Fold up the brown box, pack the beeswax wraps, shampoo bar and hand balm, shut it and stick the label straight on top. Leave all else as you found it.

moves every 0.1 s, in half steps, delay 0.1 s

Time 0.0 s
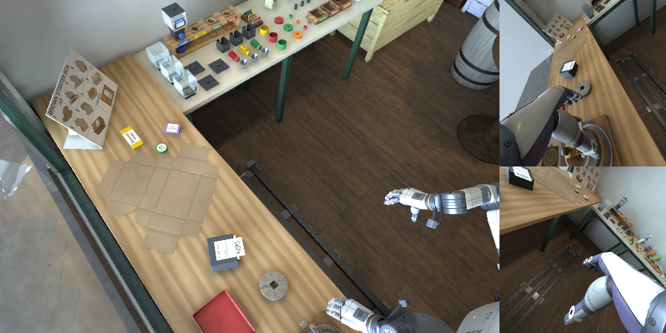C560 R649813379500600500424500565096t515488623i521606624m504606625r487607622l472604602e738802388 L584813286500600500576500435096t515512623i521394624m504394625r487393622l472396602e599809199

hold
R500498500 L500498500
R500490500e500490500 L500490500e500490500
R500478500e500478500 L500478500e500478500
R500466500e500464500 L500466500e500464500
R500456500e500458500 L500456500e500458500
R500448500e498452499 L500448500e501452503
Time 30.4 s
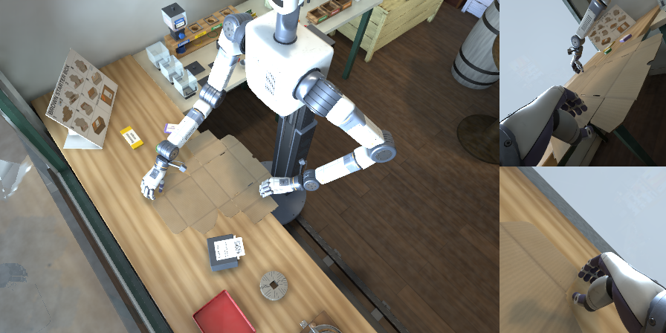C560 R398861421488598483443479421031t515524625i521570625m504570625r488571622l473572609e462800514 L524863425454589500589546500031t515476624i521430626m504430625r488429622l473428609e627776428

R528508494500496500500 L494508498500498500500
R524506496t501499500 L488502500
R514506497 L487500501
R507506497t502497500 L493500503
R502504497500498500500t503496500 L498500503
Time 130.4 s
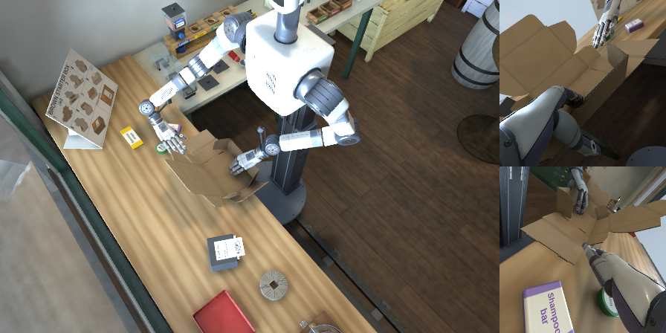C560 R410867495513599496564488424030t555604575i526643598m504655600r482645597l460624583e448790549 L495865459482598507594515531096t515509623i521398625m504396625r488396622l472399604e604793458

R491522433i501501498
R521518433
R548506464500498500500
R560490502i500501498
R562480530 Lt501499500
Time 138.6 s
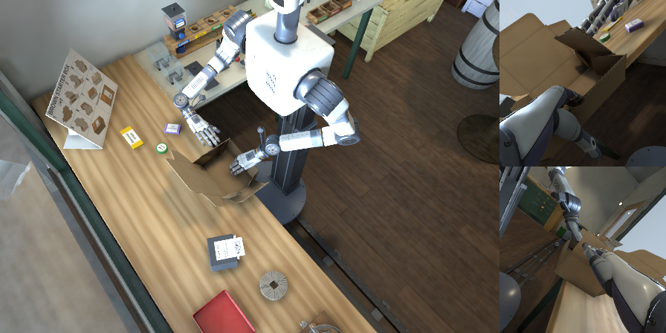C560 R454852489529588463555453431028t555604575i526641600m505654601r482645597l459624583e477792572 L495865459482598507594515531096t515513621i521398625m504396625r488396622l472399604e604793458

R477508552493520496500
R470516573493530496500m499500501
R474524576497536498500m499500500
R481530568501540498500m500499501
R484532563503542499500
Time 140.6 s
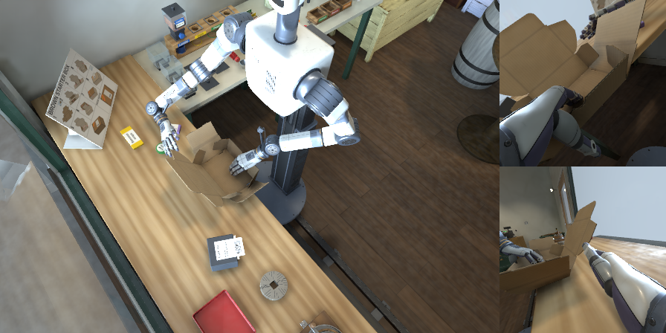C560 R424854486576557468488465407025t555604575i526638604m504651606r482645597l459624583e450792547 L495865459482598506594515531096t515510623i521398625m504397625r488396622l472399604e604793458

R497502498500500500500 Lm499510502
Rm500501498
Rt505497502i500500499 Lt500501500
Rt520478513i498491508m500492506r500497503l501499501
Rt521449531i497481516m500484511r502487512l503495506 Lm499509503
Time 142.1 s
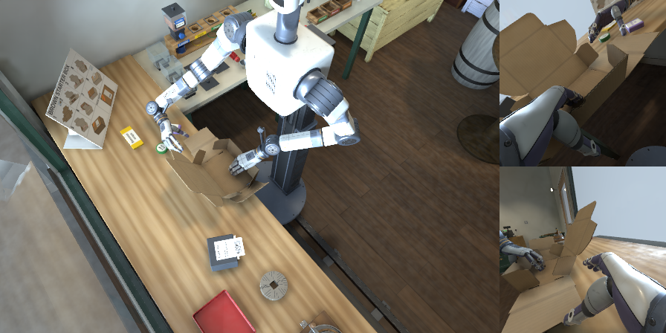C560 R424854486575558468488464407096t516487622i521606624m504606625r487607622l472602603e450793547 L495865459482598507594515531096t515510623i521398625m504396625r488396622l472399604e604793458

Lt500498501i500501500m499511503r500502500l500498499
R503500483510496492500 Lt500495501i500503500m500506501r500505500l499500500
R514500459522492481500 Li500502500m500504500
R520498439530488472500 L502524497505508489500t500499500m500505500l500501501
R522500436534486469500 L496522491503518492500m500506501l500502501
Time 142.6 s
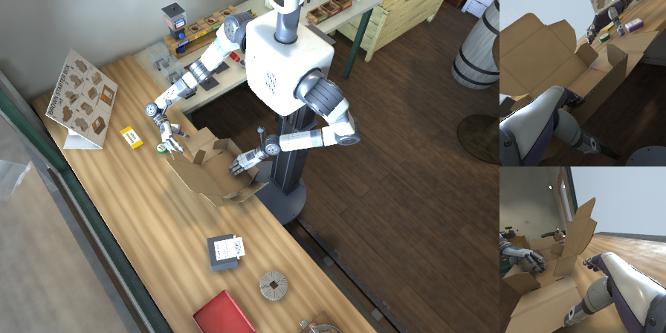C560 R426853483579555474489471405096t514484622i521606624m504606625r487607622l472604602e449792545 L495865459482598506594515531091t515505625i521403627m504395624r488400622l472399604e604793458

R528502430533486471500t503511504 L497520486503528495500r500501500l501500500
R534504424530488472500t503519508 L501518484504532493500t500497501i501493498r500503500l500504502
R544508423520494480500t504524510 L505516484504534490500t500488502i501497499m502505502
R544510433509498489500t502519506 L507514485504534490500t500479502i501502500m501508502l500503502
R541510469504500498500t500502501e520512506 L507514485504534490500t500477501i500506501m501509502
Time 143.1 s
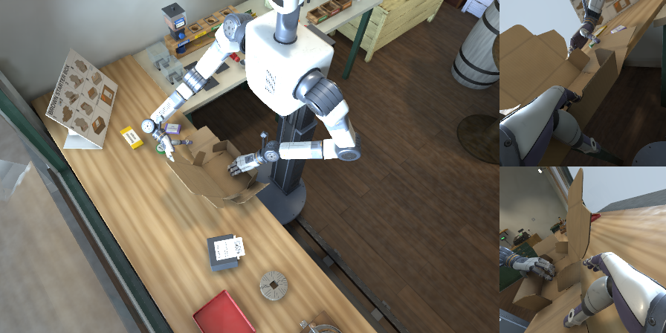C560 R433853468592540497497499400096t516488623i521606624m504606625r487607622l472604602e445792529 L494865456482598509598516512088t516504625i520403627m503398623r488403622l472402605e603796439

R537506505501500503500t499495498 L507514488504532490500t500485500i500504501
R537502528500502504500 L509514489502524489500i500503500m501509501r500503500l500502501
R539498532501504503500 Lt499503499i500500499r500504500l500503501
R536498525500512500500t499498499 Lt499507499i500500499r500505500l500503501
R528498515501522498500i500497501 Lt499508499m501507502r500505500l500504501
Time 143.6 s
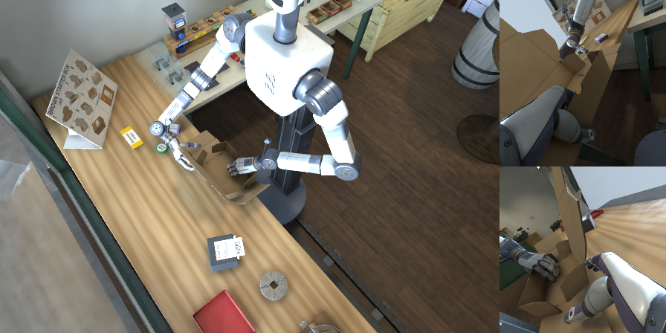C560 R443854468591540497496501400096t516489623i521608623m504606625r487607622l472604602e451795538 L495865454485598512598516492064t517483626i520406627m503402623r488406622l472405607e599795419

R522498507502530497500t500499500 Lt499506499i500501499m500508502r500505500l500504501
R520496506503532495500 Lt499504499m500507502r500505500
R519496503503532495500i500496501 Lt499504499i500500499
R519496503502532497500
R516494501502532494500i501495502 Lt500503500i500498500
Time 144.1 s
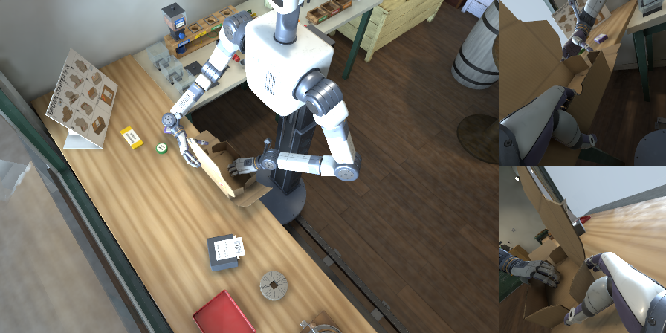C560 R448853470589539476473503404096t515488623i520608623m504606625r487607622l472604602e464797552 L495865454486598512598516491072t515493625i521407626m504404624r488410621l472410608e599795418

R514494500503530492500
R514496497505528489500
R513498494507528485500 Lt500501500
R511496493510526485500i502496501e531496526
R513492491512522484500e521492527
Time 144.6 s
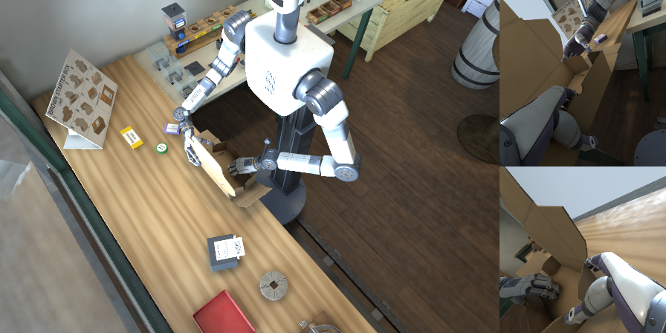C560 R452851469583534455450509414096t515488623i521605624m504606625r487607622l472604602e476797561 L495865454486598513598516491076t515496624i521405626m504404624r488410621l472410608e599795418

R509492494510514488500
hold
R499500497501502498500
hold
Ri500499500
Ri500498500
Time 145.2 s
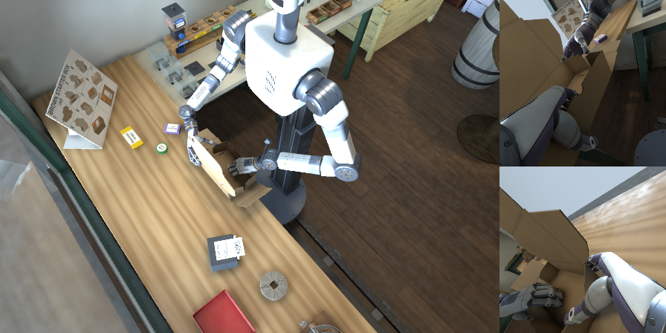C560 R453850467580530448441519421096t515488623i522604624m504606625r487607622l472604602e479796565 L495865454486598513598516491077t515496624i521405626m504404624r488410621l472410608e599795418

Ri499497501
R500500500
R502502501i499495501
Ri500493502
Ri500492502
Ri499489503
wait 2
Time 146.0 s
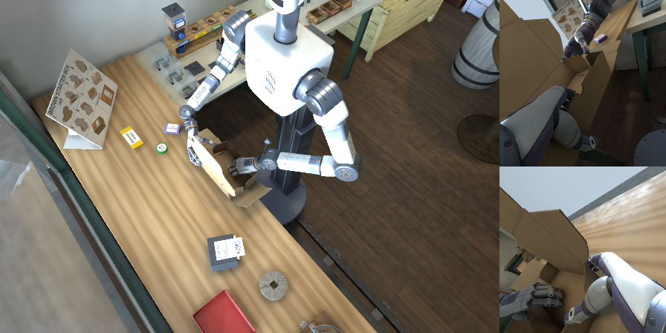C560 R453850467580530448441519421096t515488623i521602625m504606625r487607622l472604602e479796565 L495865454486598513598516491077t515496624i521405626m504404624r488411621l472410608e599795418

hold
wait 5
Ri500491501
Ri500491502
hold
hold
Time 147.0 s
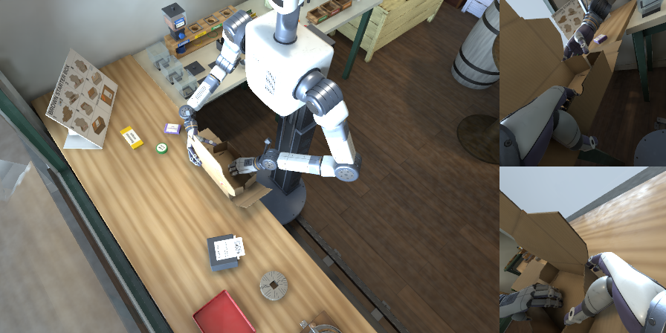C560 R453850467580530448441519421096t515488623i521599626m504606625r487607622l472604602e479796565 L495865454485598513598516491077t515496624i521405626m504404624r488411621l472410608e599795418

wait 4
Ri499493501
hold
hold
Ri500492502
hold
hold
hold
Ri500493501
hold
hold
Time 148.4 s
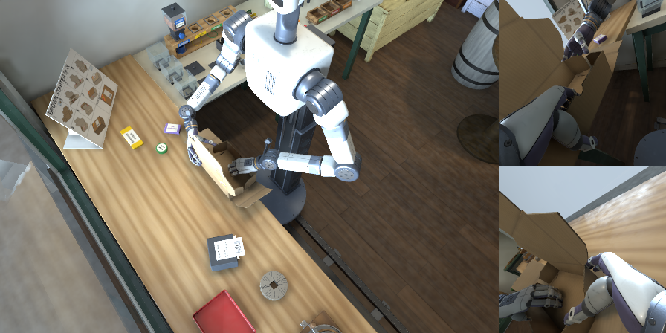C560 R453850467580530448441519421096t515488623i521599626m504606625r487607622l472604602e479796565 L495865454485598513598516491077t515496624i521405626m504404624r488411621l472410608e599795418

hold
Ri499492502
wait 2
R508486498510502492500i500493501 L507522497
R515474495517508487500 L507526497
R520476491518516490500 L507526497501500491500
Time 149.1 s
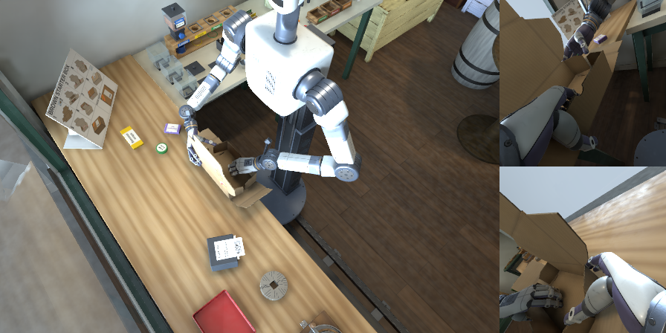C560 R453849467580530447441521422096t515488623i520599626m504606625r487607622l472604602e479796566 L495865454485598513598516491076t515496624i521405626m504405624r488411621l472410608e599795418

R520488487514524497500
R518502483507528504500i501491502
R514514481502530511500i501490502
R511524483500526514500i501490502 Lm500504502
R510530488498520518500i500492502
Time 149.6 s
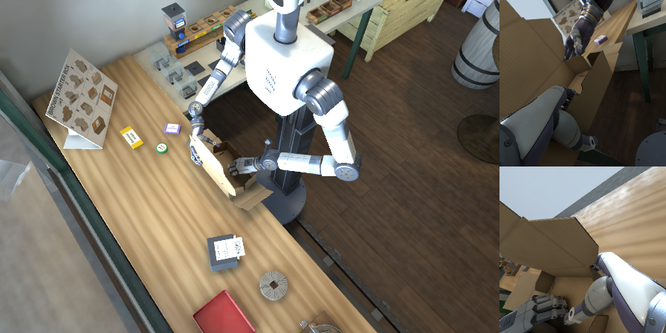C560 R456847464568535435426528438096t515488623i521597626m504606625r487607622l472605602e485793572 L494865454484598513598517491076t515496624i521405626m504405623r488412621l472410608e599795418

R508528491492510521500
R503520495487502525500
R504512498489498517500i499499500
Ri499500499
Ri499501499
